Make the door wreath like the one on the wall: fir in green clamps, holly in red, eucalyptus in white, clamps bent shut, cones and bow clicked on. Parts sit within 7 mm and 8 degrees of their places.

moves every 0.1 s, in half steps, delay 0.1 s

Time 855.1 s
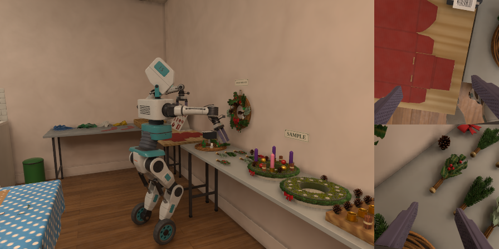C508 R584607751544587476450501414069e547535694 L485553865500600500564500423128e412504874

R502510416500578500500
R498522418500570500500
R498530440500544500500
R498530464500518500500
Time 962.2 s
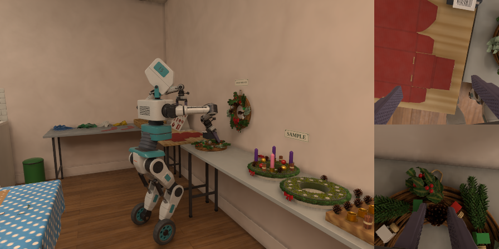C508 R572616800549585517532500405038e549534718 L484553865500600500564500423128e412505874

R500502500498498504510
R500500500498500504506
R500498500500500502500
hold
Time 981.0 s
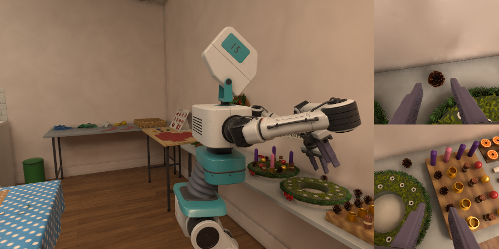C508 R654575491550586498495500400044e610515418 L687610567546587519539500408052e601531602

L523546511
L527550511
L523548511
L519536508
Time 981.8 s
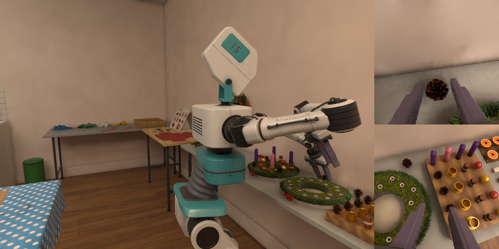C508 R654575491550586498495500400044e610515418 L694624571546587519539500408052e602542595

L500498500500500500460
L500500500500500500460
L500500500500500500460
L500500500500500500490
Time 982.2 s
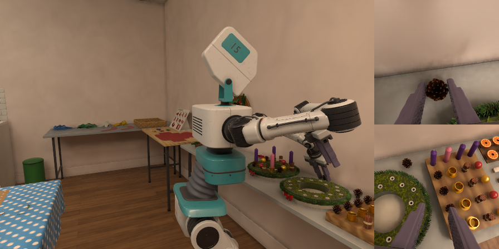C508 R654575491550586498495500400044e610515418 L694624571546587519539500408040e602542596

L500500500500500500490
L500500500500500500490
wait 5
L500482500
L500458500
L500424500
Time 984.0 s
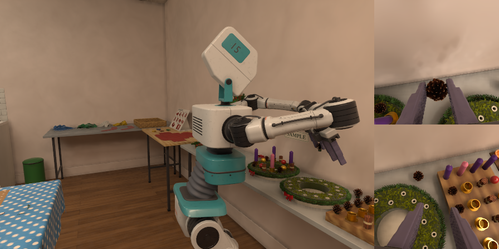C508 R671577506549587499498500400049e619515432 L684576575547586518536500407037e597515609

R578524566500496498503 L389484548500508502500
R572540553502496498500 L385492550500508502500
R565556543 L385494550499508504500e420486587
R555568527500498498500 L385494548499508504500e416490578
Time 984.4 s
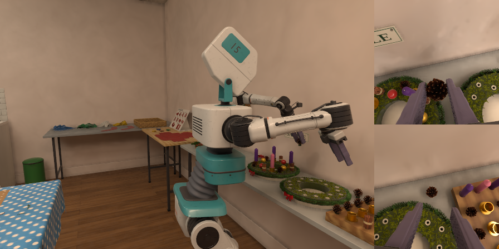C508 R687584519549587500501500400052e625519448 L660572585549586515530500405037e582509631

R544578516 L385494548499508504500
R535584507 L387494548500506502500
R530584500 L395494545500506502500
R524568499 L419496532500506502500
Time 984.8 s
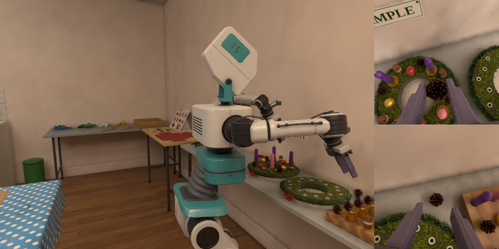C508 R696601523549587500501499400052e628528456 L635570595550586512524499403037e562509648

R516548498 L449498520
R508526499 L477500509
L494502503502500502500
hold
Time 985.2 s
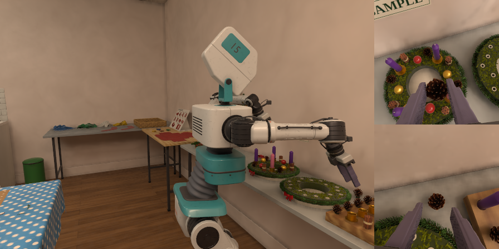C508 R699610522550587500501500400052e629534459 L626569599549586511522500403037e551512654

hold
hold
hold
R512514502
R522530501
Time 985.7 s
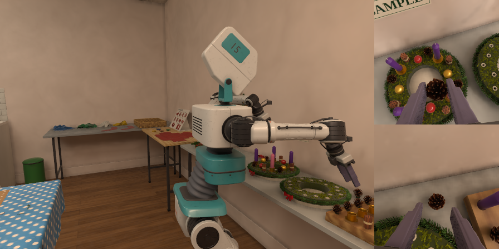C508 R699610522550587500501500400052e629534459 L626569599549587511522500402037e551512654

R530546500
R534552500
R530548502
R520538501
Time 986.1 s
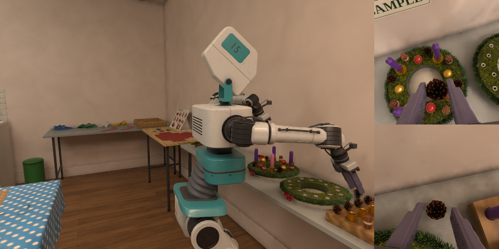C508 R705619522550587500501500400052e629540464 L626569599549587511522500402037e551512654

R510520499
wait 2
R500500500500500500460
R500500500500500500460
R500500500500500500460
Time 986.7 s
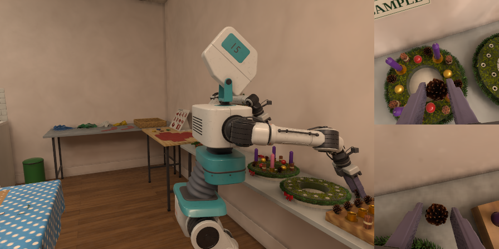C508 R708624523550587500501500400052e629544467 L626569599549587511522500402037e551512654

hold
R500500500500500500460
R500500500
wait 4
R498480498
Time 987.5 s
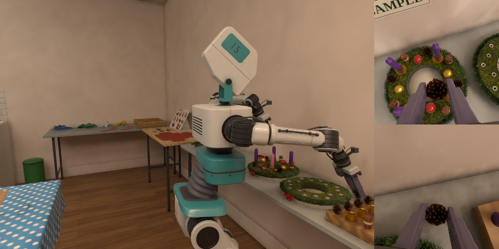C508 R708624523550587501501500400038e629544467 L626569599549587511522500402037e551512654

R494454497
R488420497
R481396494
R462388483500498500500e495430447
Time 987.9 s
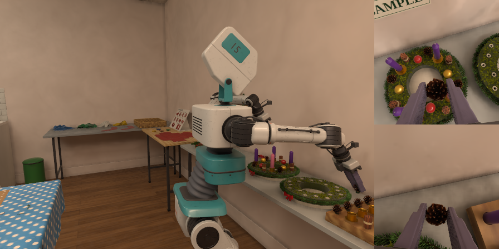C508 R707615522550586501501500400038e629538463 L626569599549587511522500402037e551512654

R441398474e488430436
R420418466500496502500
R402436459500494502500
R395446456500494502500
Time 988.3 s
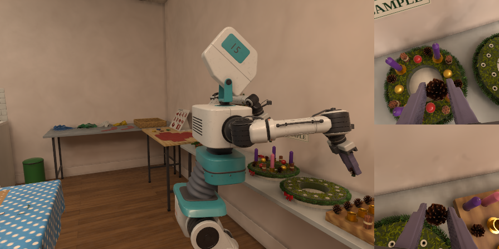C508 R695593517551586502503500400038e626524449 L626569599549587511522500402037e551512654

R393452456499494504500
R391454456498494504500
R391452456498496502500
R393452456500496502500
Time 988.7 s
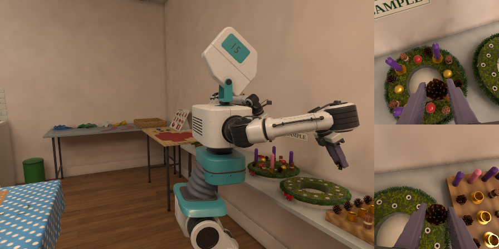C508 R672581508550586505509500400038e619518432 L626569599549587511522500402037e551512654

R400456459500494502500
R423468468e467482461
R450480480498498502500
R475490491
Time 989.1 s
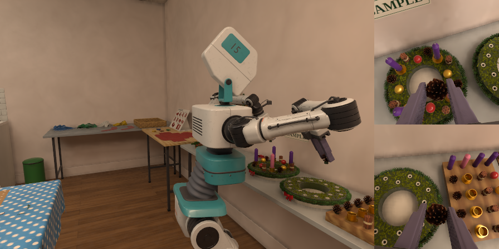C508 R651572499551586507512501401038e610514420 L626569599549587511522500402037e551512654

hold
R500500500
hold
hold
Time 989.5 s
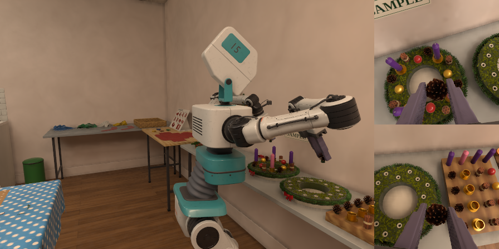C508 R648570498550586506512500401038e609513419 L626569599549587511522500402037e551512654

B499500503
B498500509
B496500515
B494500522
L498500502 B492500528
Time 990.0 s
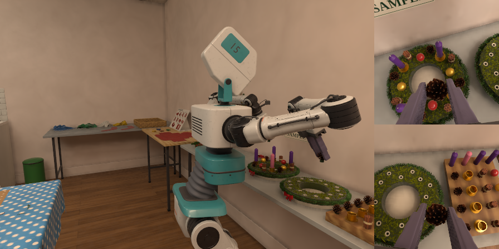C508 R648570500550586507514500401038e611513421 L624569601548587512524500403037e547512654

B491500534
R500500502 B490499539
B488499545
B486499550
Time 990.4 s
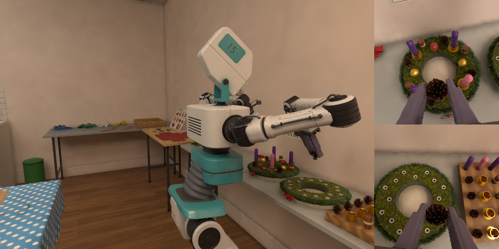C508 R645570512549587512525500403038e617513429 L611569610547587517534500406037e530512655

B485500555
L497500501 B485500560
B484499565
R499500502 B482498568
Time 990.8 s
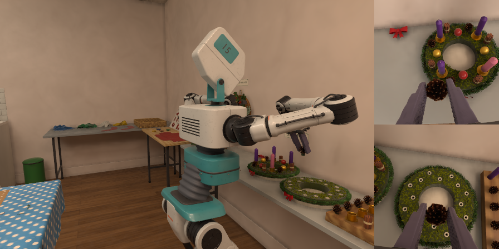C508 R640570528546587519538500408038e625513444 L592569620544587524547500412037e501512652

B480499572
B480499575
B480498578
B479498580
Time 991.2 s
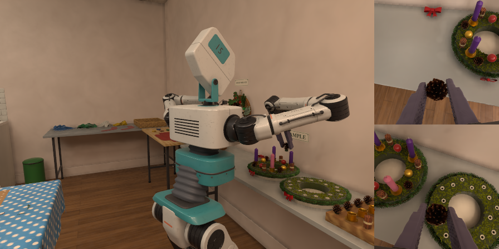C508 R627570552541587529559500419038e632513464 L558569630537587534567500426037e466512640

R501500498502498501500 B478499582
B478499583
B478498584
R500500500 L500500500 B478498584
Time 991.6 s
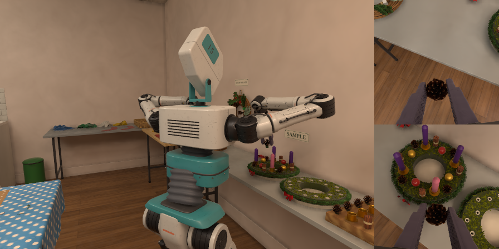C508 R607570573531587539578500437038e634513488 L521569631528587542583500445037e429513619

B478498584
B478498584
B478498583
B478499581
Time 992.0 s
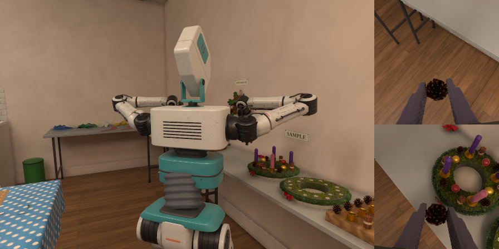C508 R586571587522587545590500456038e630513514 L489569624518587547594500465037e399513587

B479499579
B480498577
B481498575
B482499571
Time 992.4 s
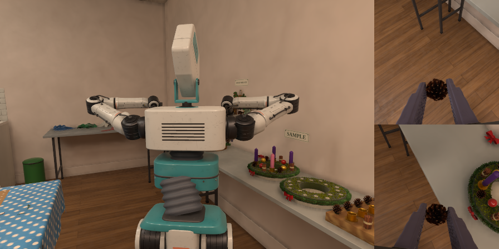C508 R556570597509587549598500482038e620513536 L453569607504587550600500491037e378513551

B482499567
B483499563
L502498500 B485499558
B486499553
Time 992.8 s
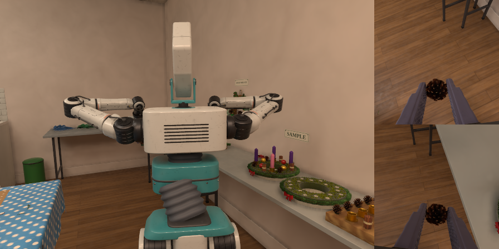C508 R533570599498587550600500503038e608513553 L430569587494587550599500512037e368513518

B487500549
B489500544
R502500500 B490500538
L502502502 B491500531
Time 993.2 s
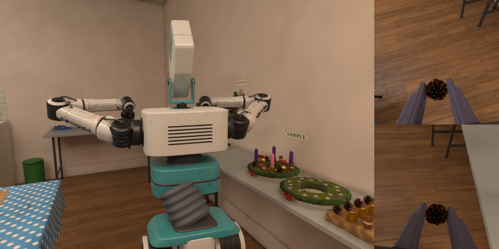C508 R515570598491587549598500518038e597513563 L415569570486587548596500527037e365512492

B493500525
B495499520
R500500500500502500500 L500500502 B497499514
R502500499 L501500502 B498500507
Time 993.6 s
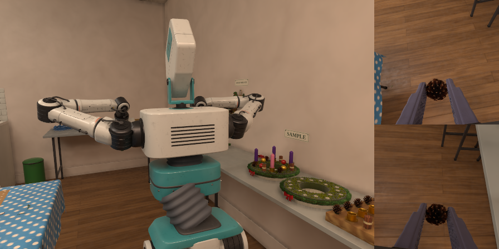C508 R507570596487587548596500526038e591513568 L409569560482587547594500535037e365512479

B501501501
L500500500 B506500499
B513500500
B520500501
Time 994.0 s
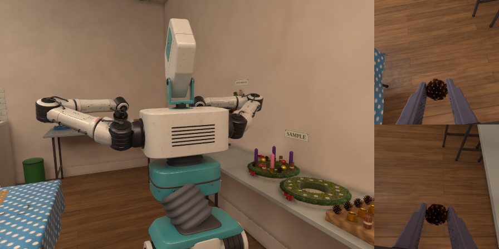C508 R505570596486586548596500527038e589513570 L408569560482587547593500536037e365512478

B527500500
B533500500
B539500500
B544500500
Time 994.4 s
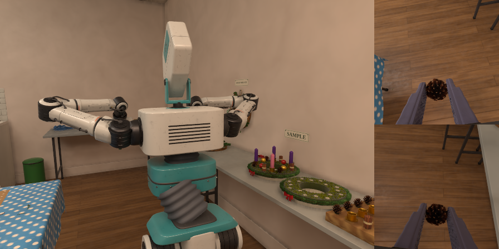C508 R501570607486586548596500527038e585513580 L404569570482587547593500536037e361512488

B549500500
B554500500
B559500500
B563500500
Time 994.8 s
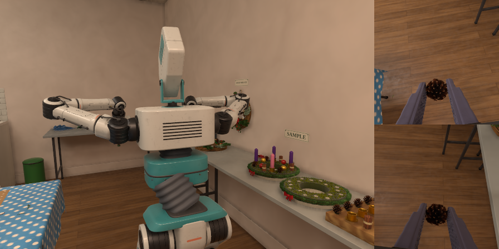C508 R495570624486586548596500527038e578513600 L398569587482587547593500536037e354512508

B566500500
B568500500
B569500500
B571500500
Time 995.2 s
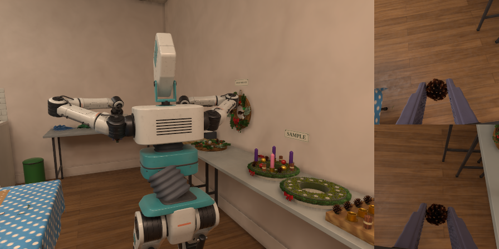C508 R484570653486587548596500527038e568513627 L387569617482587547593500536037e343512535

B572500500
R499500502 B572500500
B571500500
B570500500
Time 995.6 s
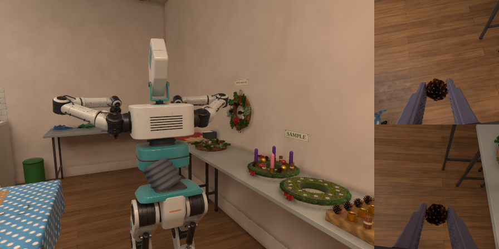C508 R474571679486587548596500527038e557513656 L377569643482587546593500536037e332512564

B568500500
B566500500
B563500500
B559500500
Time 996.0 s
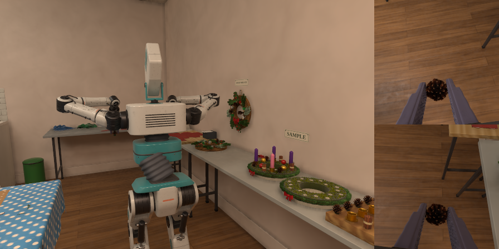C508 R462570711486587548596500527038e546513684 L365569675482587546593500536037e322512593

B554500500
B549500500
B544500500
B539500500
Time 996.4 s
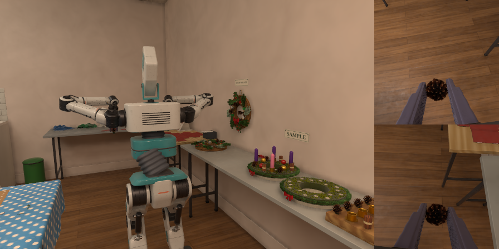C508 R453571734486587548596500527038e538513707 L356569698482587546593500536037e313512615

B533500500
B527500500
B520500500
B514500500
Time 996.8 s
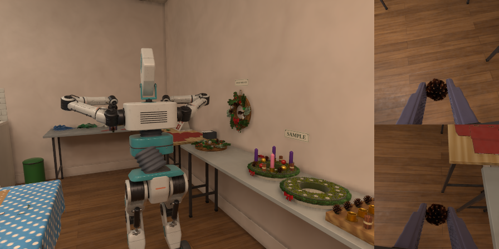C508 R448571748486587548596500527038e532513721 L351569712482587546593500536037e308512629

B507500500
B503500498
B502500492
B505500483
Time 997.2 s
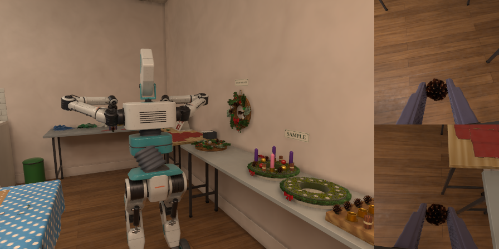C508 R447570752487587548596500527038e531513725 L350569715482587546593500536037e307512633

B509500474
R502502500 L501500502 B513500466
B515499459
B517499452
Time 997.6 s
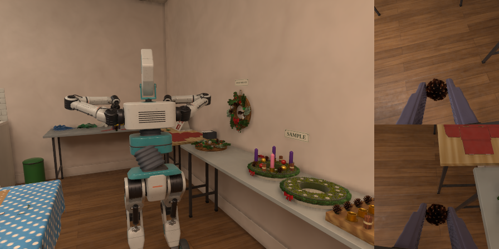C508 R455570754490586549598500519038e537513721 L355569725485587548596500529037e306512646

R502500500 L502500500 B519499445
B522499439
B524499434
B525498429
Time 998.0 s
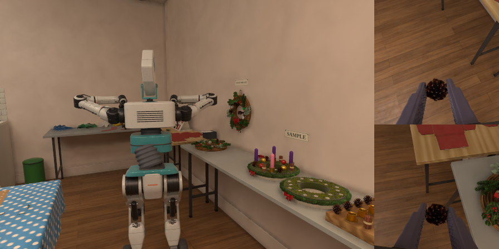C508 R473570758498586550600500503038e549513712 L370569746493587549599500513037e309512676

B526498425
R502500500 L502500500 B527498422
B528498420
B528498419
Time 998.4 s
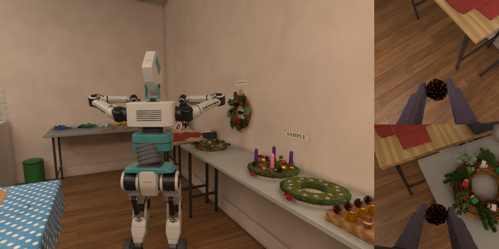C508 R499570758509586549598500481038e562513696 L396569770504587550600500490037e320512716

B528498418
B528498419
B528498420
B528498422
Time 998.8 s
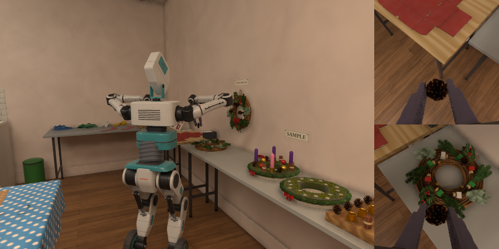C508 R523570753520587546592500460038e572513676 L425569786515587547595500469037e343512755

B527498425
B525498429
B523498434
B521499440
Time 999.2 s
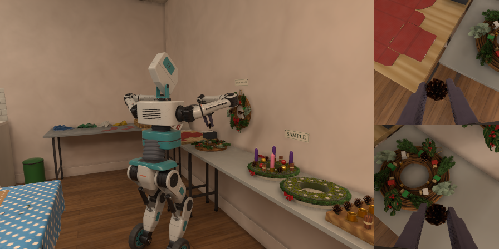C508 R550571740531587539578500437038e577513656 L464569798527587542584500445037e372512785

B519499446
B516499452
B514500459
B512500467
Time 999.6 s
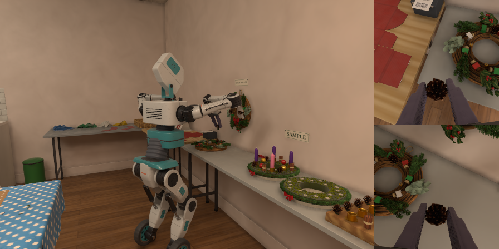C508 R565571728537587533566500425038e578513640 L490569800534587537573500432037e397512802

R499500502 L499500502 B509500475
R499500502 L499500502 B506500483
R499498502 L497498500 B503500491
hold
